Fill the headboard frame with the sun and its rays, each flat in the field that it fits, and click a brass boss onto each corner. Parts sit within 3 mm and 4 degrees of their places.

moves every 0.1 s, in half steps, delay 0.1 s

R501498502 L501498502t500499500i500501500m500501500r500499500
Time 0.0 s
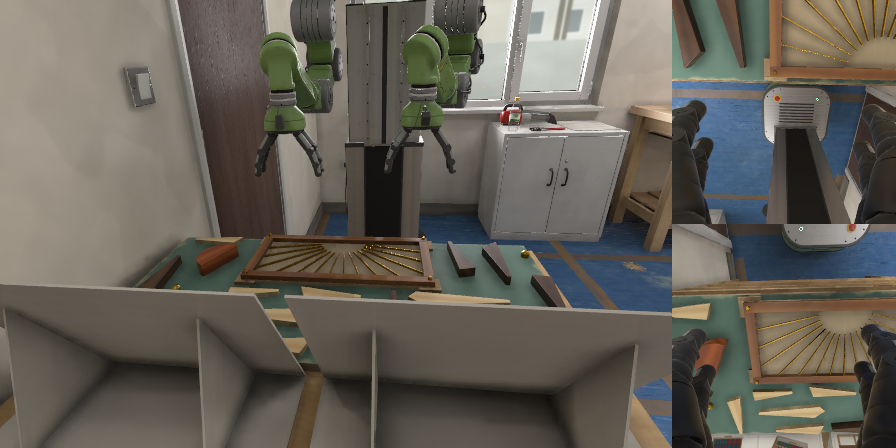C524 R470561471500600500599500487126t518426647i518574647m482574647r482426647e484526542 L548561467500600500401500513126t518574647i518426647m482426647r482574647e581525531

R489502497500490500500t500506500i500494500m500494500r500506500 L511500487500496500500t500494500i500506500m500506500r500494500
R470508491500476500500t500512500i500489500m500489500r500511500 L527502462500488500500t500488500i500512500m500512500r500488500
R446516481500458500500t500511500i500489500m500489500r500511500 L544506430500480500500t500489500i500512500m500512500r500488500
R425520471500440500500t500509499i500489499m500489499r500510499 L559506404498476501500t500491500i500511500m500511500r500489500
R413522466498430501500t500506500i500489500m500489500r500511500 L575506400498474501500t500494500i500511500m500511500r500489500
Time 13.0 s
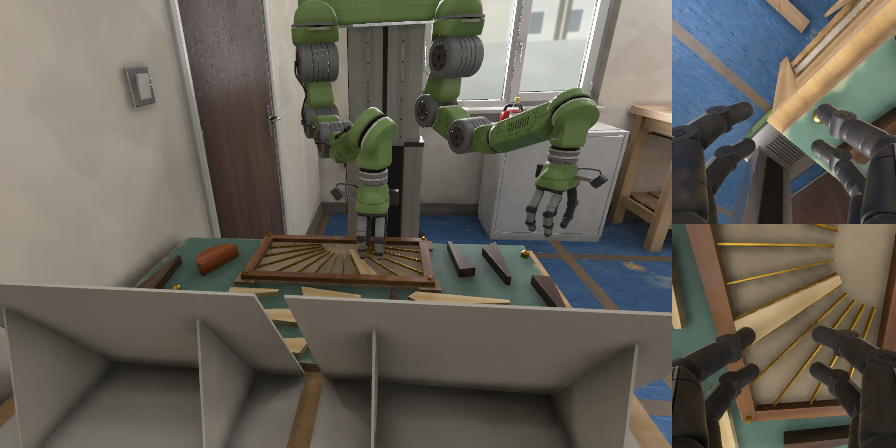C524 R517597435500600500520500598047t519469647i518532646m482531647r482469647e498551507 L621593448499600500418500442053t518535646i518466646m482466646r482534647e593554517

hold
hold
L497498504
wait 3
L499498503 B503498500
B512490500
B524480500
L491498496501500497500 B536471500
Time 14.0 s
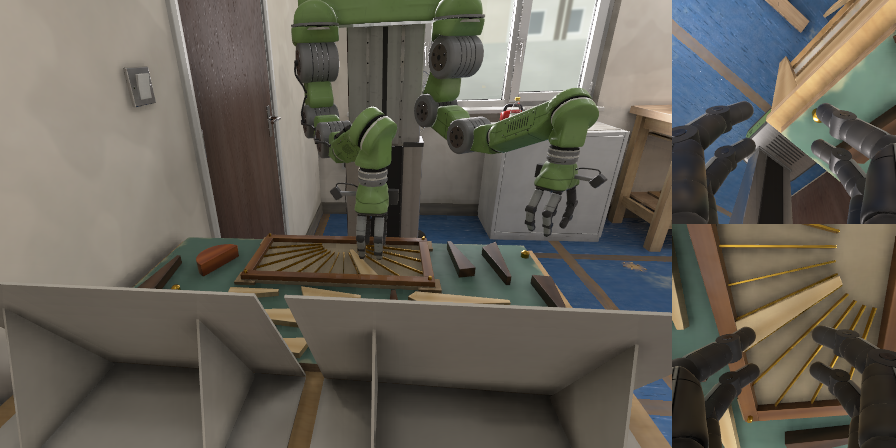C524 R517596434499600500520500598047t519469647i518532646m482531647r482469647e496551506 L620593448499600500418499442053t518535646i518466646m482466646r482534647e591554515

B543466500
B546463500
B542465500
B535471500
R508492511498498501500 B524481500
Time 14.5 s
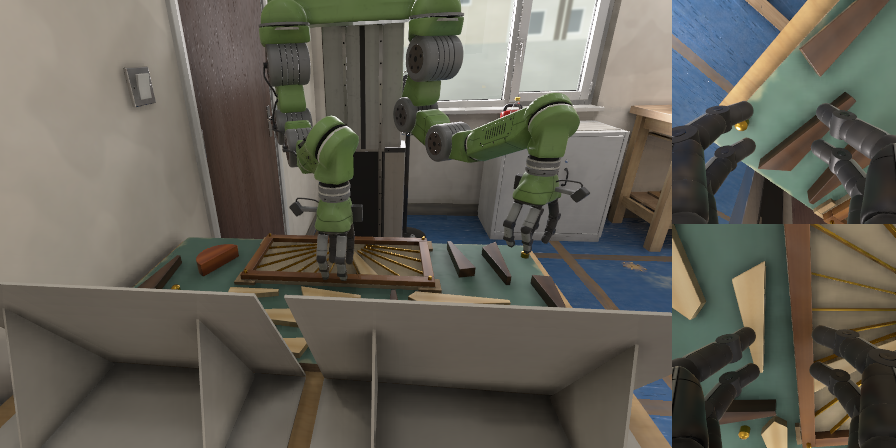C524 R496598414500600501521499598047t519469647i518532646m482531647r482469647e477551488 L599593428501600501418501442053t518535646i518466646m482466646r482534647e572554497

R508492511 B512491500
R508494507498500501500
hold
L504500503
R497502499
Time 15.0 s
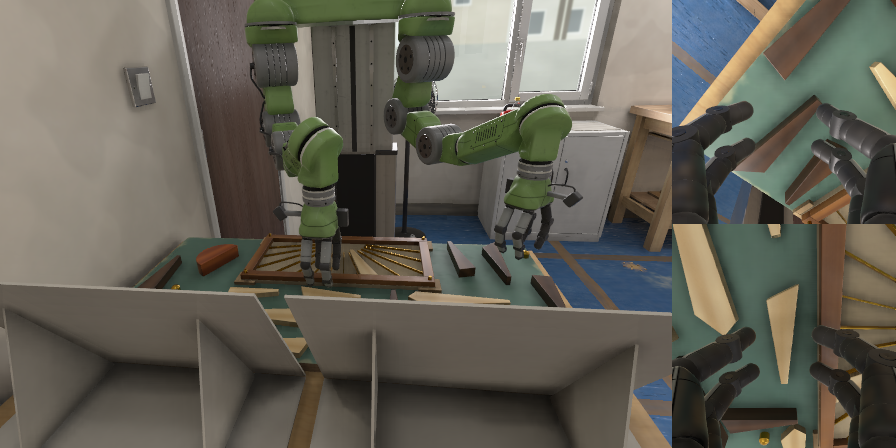C524 R491597410500600500520500598047t519469647i518532646m482531647r482469647e471551483 L594593424500600500418500442053t518535646i518466646m482466646r482534647e566554492

hold
hold
hold
hold
R501528502
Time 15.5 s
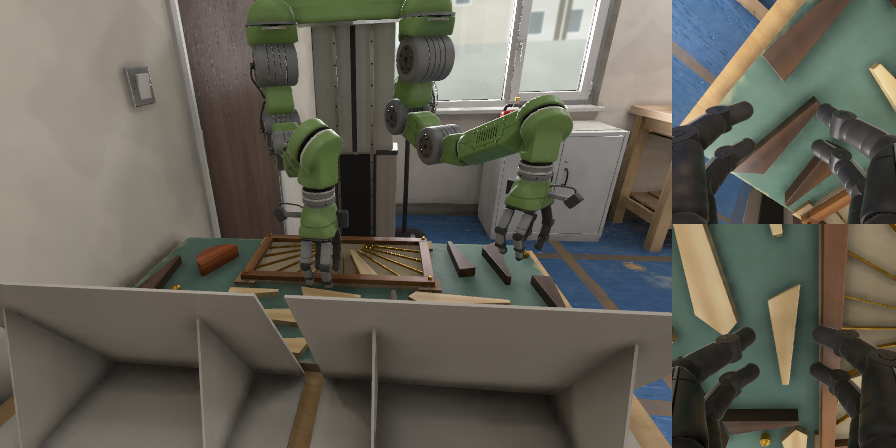C524 R491597409500600500520500598047t519469647i518532646m482531647r482469647e471552482 L594593423500600500418500442053t518535646i518466646m482466646r482534647e566554491

R499558498
R498564496
R496544497
R498522501
hold
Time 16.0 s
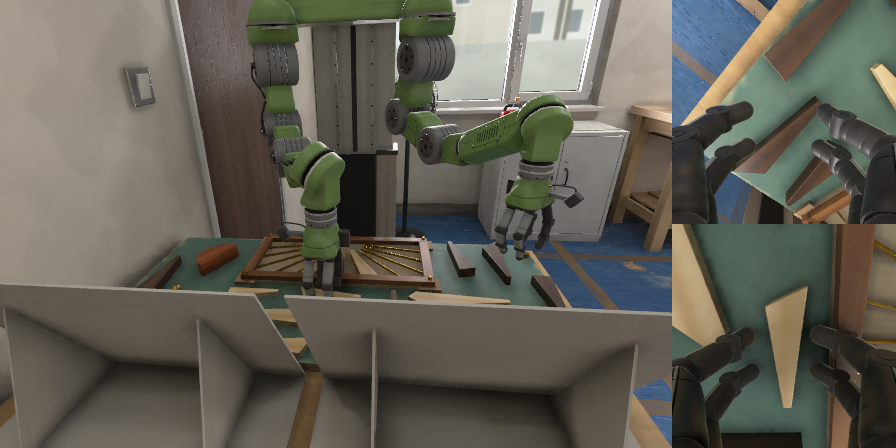C524 R491607408500600500520500598044t519469647i518529646m482531647r482469647e471556482 L594593423500600500418500442053t518535646i518466646m482466646r482534647e566554491

hold
Ri500505501
Rt500503500i500500501m500497500r500503500
R498504505t500508500i500494501m500492500r500508500
Rt500512500i500490501m500488500r500512500
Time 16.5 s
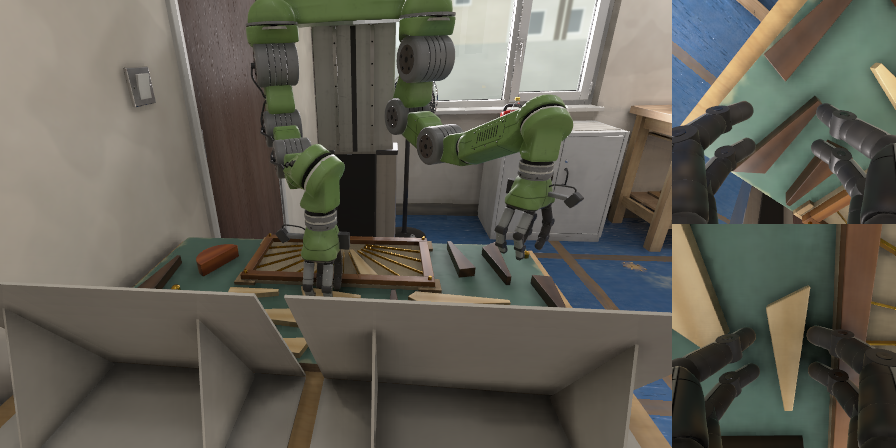C524 R491608408500600500520500598042t519469647i518527646m482530647r482469647e471557482 L594593423500600500418500442053t518535646i518466646m482466646r482534647e566554492

Rt500512500i500489500m500488500r500512500
Rt500512500i500488500m500488500r500512500
Rt500502499i500497499m500498499r500502499
Rt500506497i500489496m500493497r500506497
Rt500511494i500482492m500486493r500511494
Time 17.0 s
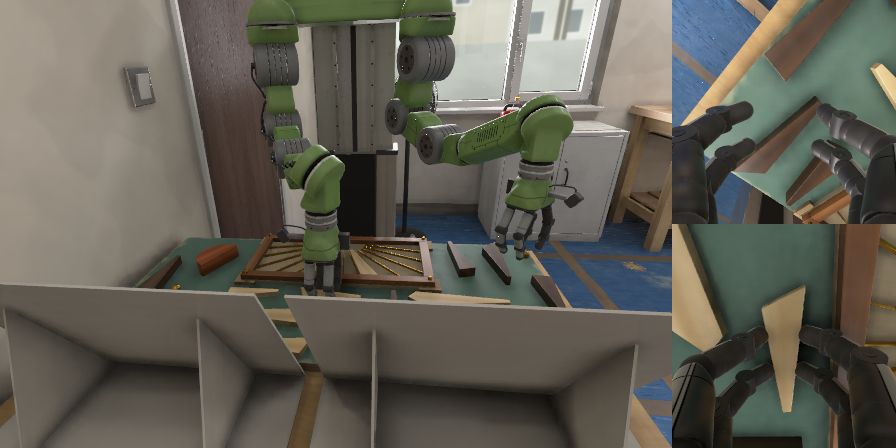C524 R491608409500600500520500598024t519480648i518520648m482517647r482483647e471557482 L594593423500600500418500442053t518535646i518466646m482466646r482534647e566554491

R498494501t500514494i500481492m500485493r500514494
R498460501
R497428504500498500500t500513495m500487495
R496434518500484500500m500488495
R492464536500466500500
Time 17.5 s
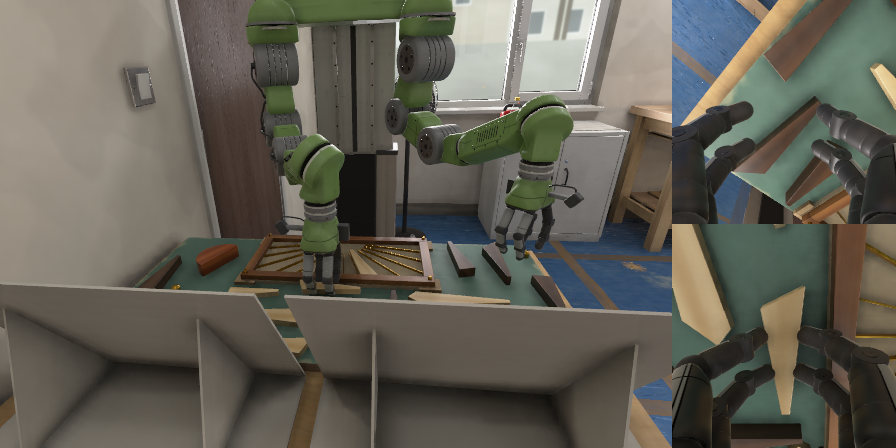C524 R491601409500600500520500598022t519480646i518519646m482515645r482484645e471554482 L594593423500600500418500442053t518535646i518466646m482466646r482534647e566554491

R489486554502444499500
R486494567502430499500
R485500572501422502500
R485500572501416502500
R487500571503412501500r500512495e484502563
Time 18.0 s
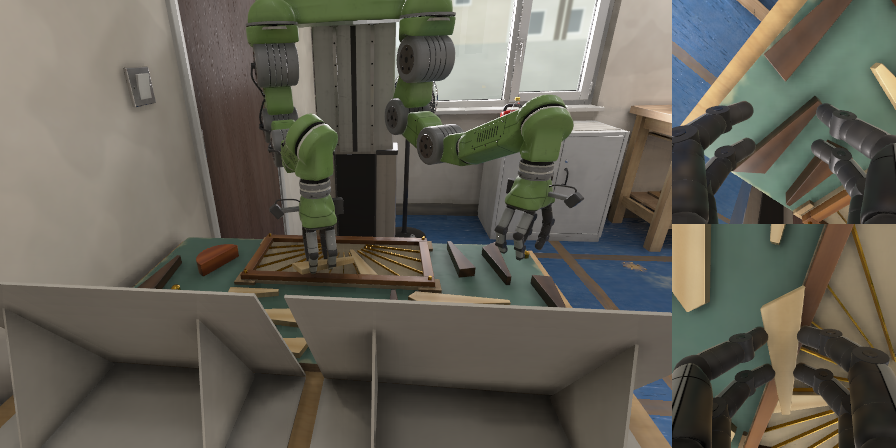C524 R488597422500600499472501596022t519480646i518519646m482515645r482484645e468552495 L594593423500600500418500442053t518535646i518466646m482466646r482534647e566554491

R488502570503412501500e486514558
R490510560503426501500e487522551 Le499500498
R491516546502442499500
R494512526502468499500
hold
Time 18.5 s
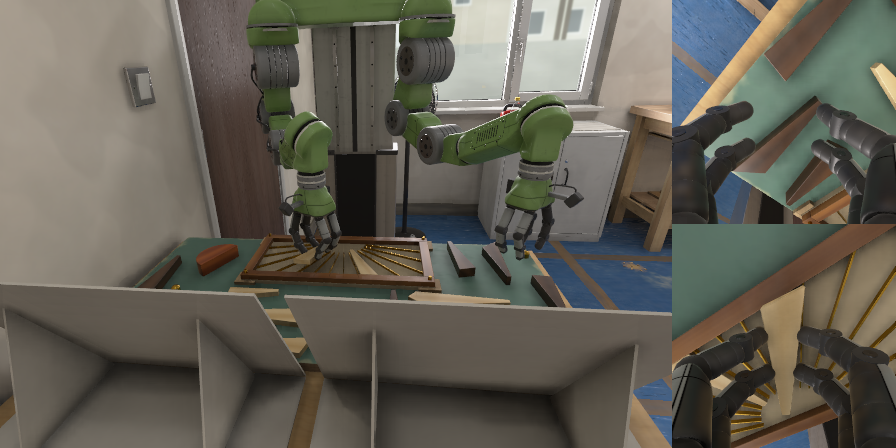C524 R485598437500600499418500557022t519480646i518519646m482515645r482484645e464555509 L594593423500600500418500442053t518535646i518466646m482466646r482534647e566554491

R499500503501498502500r500511496
hold
hold
R498516505498502501500
R498532505496502500500
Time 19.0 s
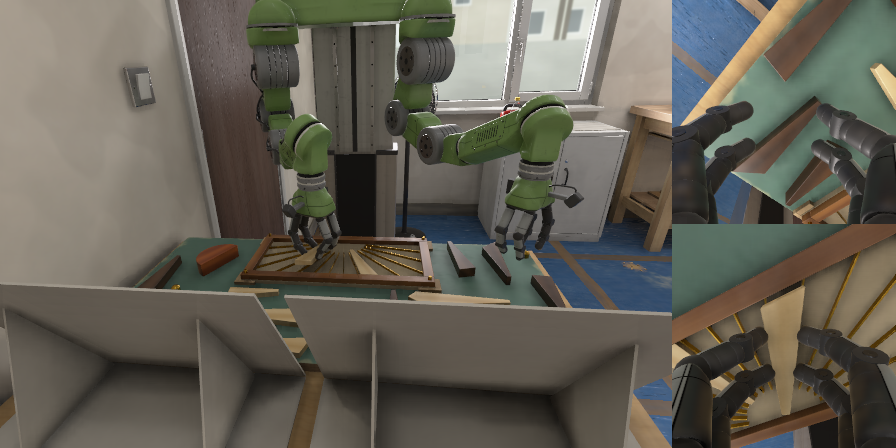C524 R485599438499600500415499552022t519480646i518519646m482515645r482484645e464555510 L594593423500600500418500442053t518535646i518466646m482466646r482534647e566554491

R496532502
R496518497
R495510496
R496510497
hold
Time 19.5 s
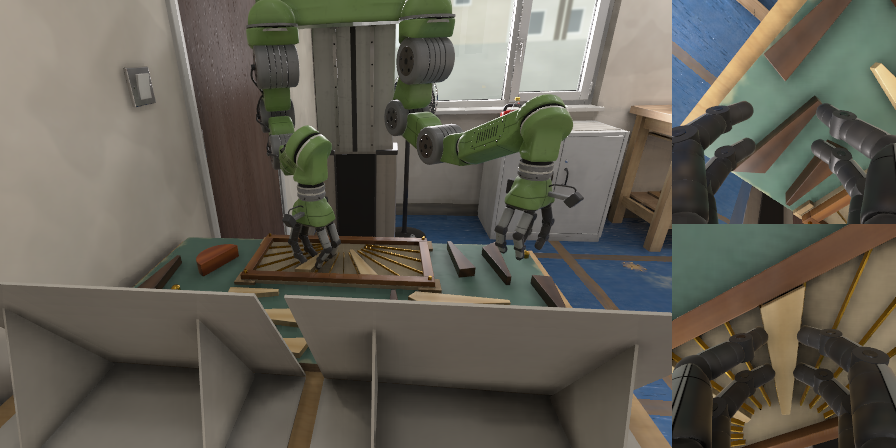C524 R484605438499600498415500553022t519480646i518519646m482515645r482484645e464559511 L594593423500600500418500442053t518535646i518466646m482466646r482534647e566554491

hold
R499500503
Rt500514495i500481492m500488496r500511497
hold
hold
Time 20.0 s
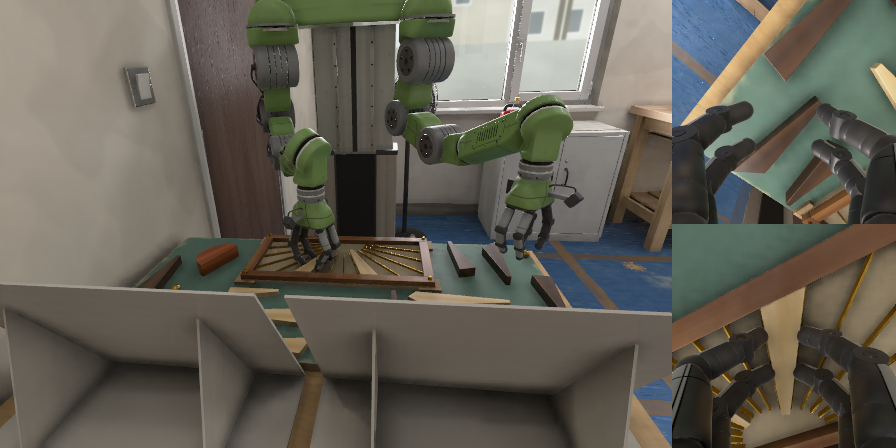C524 R484606438499600498415500553022t519480646i518519646m482515645r482484645e464560511 L594593423500600500418500442053t518535646i518466646m482466646r482534647e566554491

Rt500507498i500490497m500494498r500505498 L507498501
R498502501t500499500i500499500m500500499r500500499 L516498500500498500500
Ri500501500m500501500r500499500 L522498499
Rt500499500i500501500m500501500r500499500 L520498498500498500500
Rt500498500i500502500m500502500r500498500 L512498500500498500500
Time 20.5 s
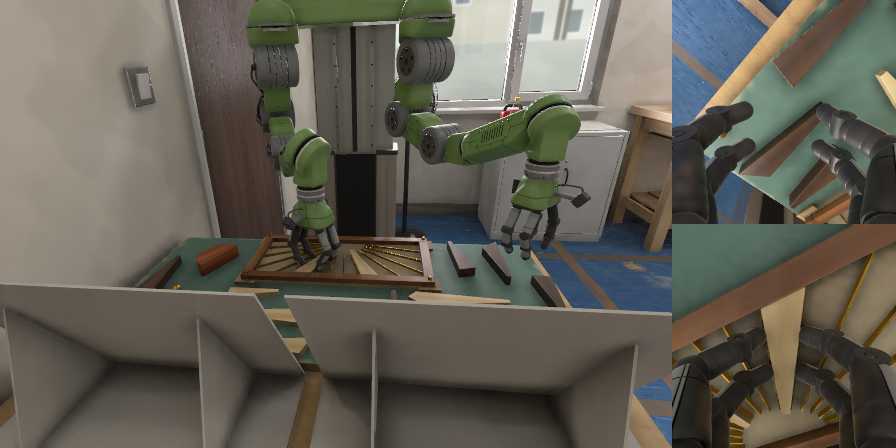C524 R484606438499600498415500553026t519478647i518520647m482517646r482482645e464560511 L597593423500600500419500442053t518535646i518466646m482466646r482534647e567553490

R499492503t500497500i500502500m500503500r500497500
R499460503t500491500i500510500m500512501r500490501
R496430500t500490500i500512500m500514501r500487501e502472487 L498498501
R473440485502498499500t500493500i500509500e500478475
R446472468504498498500e496490463
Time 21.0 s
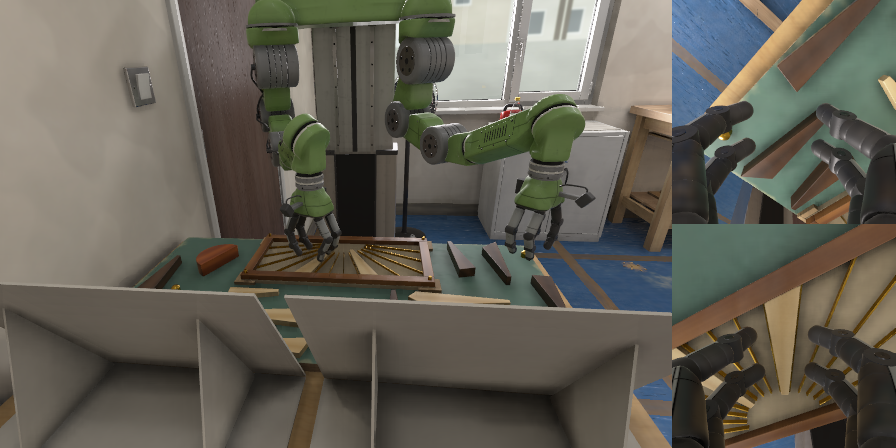C524 R484597437500600498415501553045t519469647i518530647m482529647r482472646e464557510 L599593423500600500419500441053t518535646i518466646m482466646r482534647e568553490

R415494449504496498500e488494454
R394498435502494499500
R382500430500490500500r500499500
R381498428498484501500
R381498428496478502500
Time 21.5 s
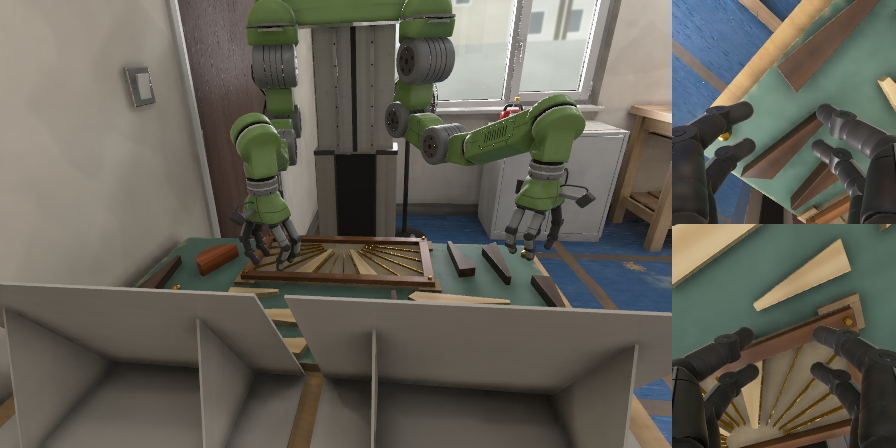C524 R460596422501600501412501548049t519467647i518532647m482532647r482468646e460554498 L598593423500600500419500441053t518535646i518466646m482466646r482534647e568553490

R382498430496472502500
R382498430497466504500
R385500431496464502500
R401510440498466501500
R426522456498470501500
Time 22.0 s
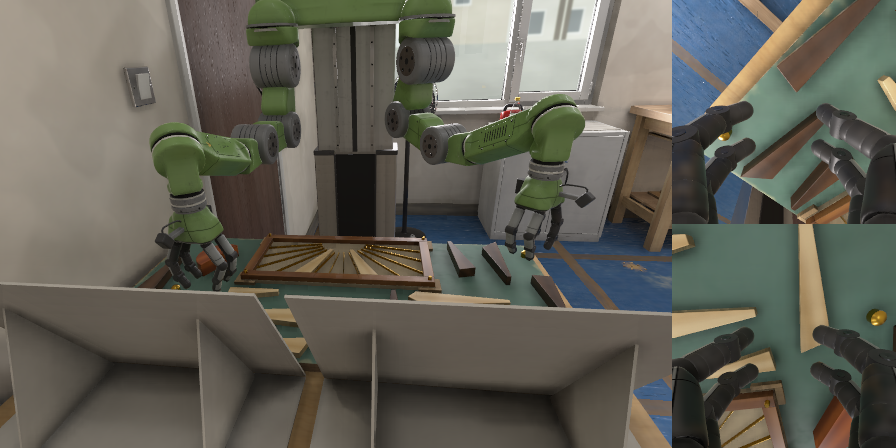C524 R431596404501600501403501523049t519467647i518533647m482532647r482468646e449547479 L598593423500600500419500441053t518535646i518466646m482466646r482534647e568553490

R460540476496480502500
R487548493
R501536502
hold
hold
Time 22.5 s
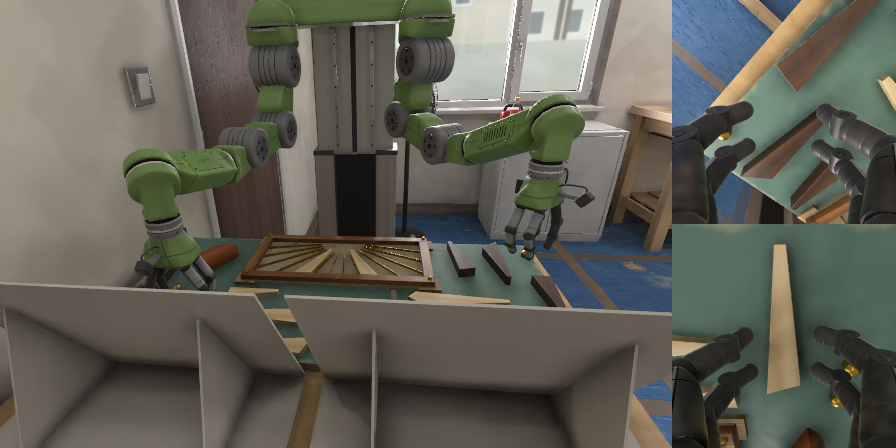C524 R423605399500600500401500511049t519467647i518533647m482532647r482468646e444547473 L598593423500600500419500441053t518535646i518466646m482466646r482534647e568553490

hold
hold
hold
R500514500t500506500i500494500m500494500r500505500
R500526500t500511500i500488500m500489500r500511500
R501522502t500512500i500487500m500488500r500512500
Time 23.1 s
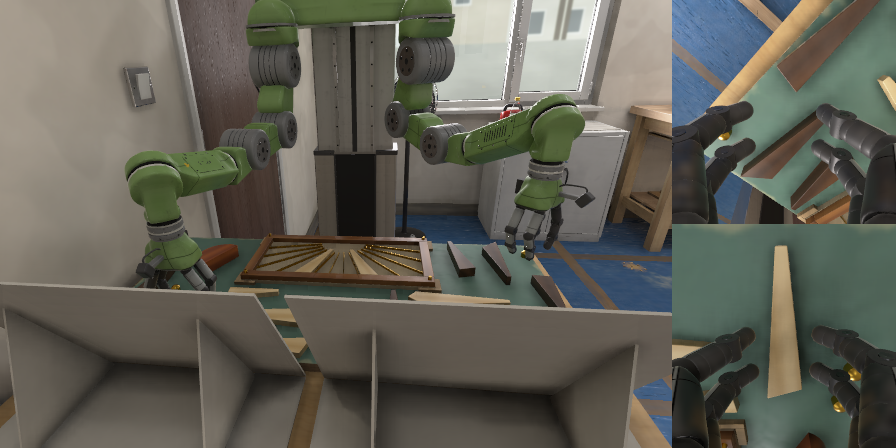C524 R423607399500600500401500511043t519470647i518530647m482530647r482470646e444548473 L598593423500600500419500441053t518535646i518466646m482466646r482534647e568553490

Rt500512500i500487500m500488500r500511500
R499500503t500512500i500487500m500488500r500512500
Rt500501499i500497499m500497499r500502499
Rt500503497i500493496m500490496r500509496
R499496503t500508495i500486492m500483492r500516493
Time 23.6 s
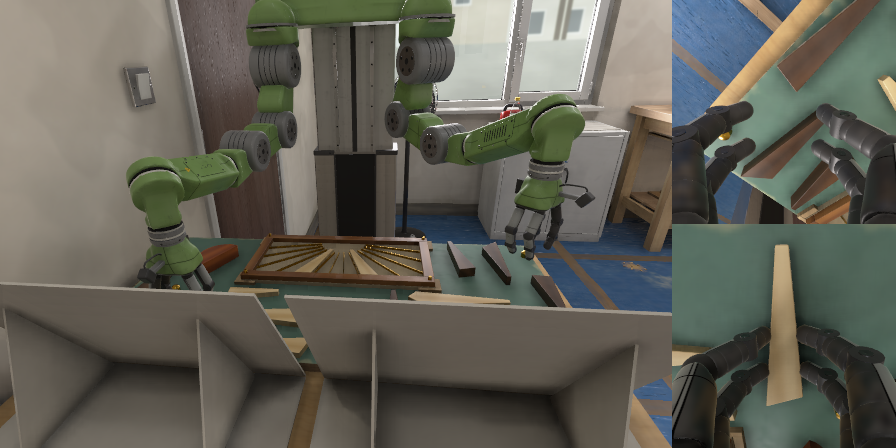C524 R423608399500600500401500511020t519482647i518518648m482521648r482478647e444549473 L598593423500600500419500441053t518535646i518466646m482466646r482534647e568553490

R501462502t500511495i500485493m500481492r500519493
R505428504500504500500t500510496m500482493
R526432513500520500500i500487495m500483494
R554462528500538500500
R584486541500556500500
